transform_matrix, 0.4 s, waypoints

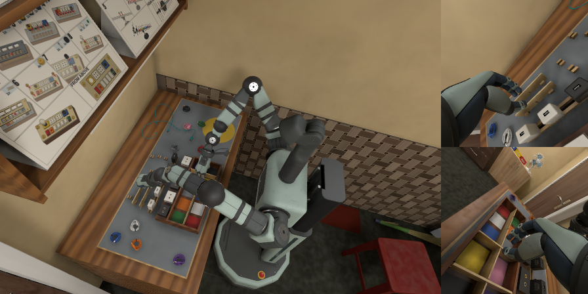R 396 -48 112, 0 9 -100, 21 97 9, 16, tips 13 25 104, 20 53 105, 5 53 105, -8 34 55. L 635 72 117, 0 -1 -100, -100 7 0, 17, tips 12 -25 105, 20 -54 106, 5 -55 105, -8 -34 55. Base. Camera 292 559 1224, 4 -59 -81, -97 -21 10
right matrix: -0.977 0.214 0.002 0.396 0.213 0.973 0.092 -0.048 0.018 0.090 -0.996 0.112; gripper: 0.016; thumb: 0.013 0.025 0.104; index: 0.020 0.053 0.105; middle: 0.005 0.053 0.105; ring: -0.008 0.034 0.055
left matrix: -0.066 -0.998 -0.002 0.635 -0.998 0.066 -0.009 0.072 0.009 0.002 -1.000 0.117; gripper: 0.017; thumb: 0.012 -0.025 0.105; index: 0.020 -0.054 0.106; middle: 0.005 -0.055 0.105; ring: -0.008 -0.034 0.055
base: 0.000 0.000 0.000

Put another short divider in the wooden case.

right matrix: -0.780 0.626 0.016 0.432 0.625 0.778 0.064 -0.128 0.028 0.060 -0.998 0.134; thumb: 0.012 0.025 0.105; index: 0.020 0.054 0.105
left matrix: -0.075 -0.997 -0.003 0.648 -0.997 0.075 -0.007 0.051 0.008 0.003 -1.000 0.079; gripper: 0.015; thumb: 0.012 -0.026 0.105; index: 0.020 -0.053 0.106; middle: 0.005 -0.054 0.105; ring: -0.008 -0.034 0.056
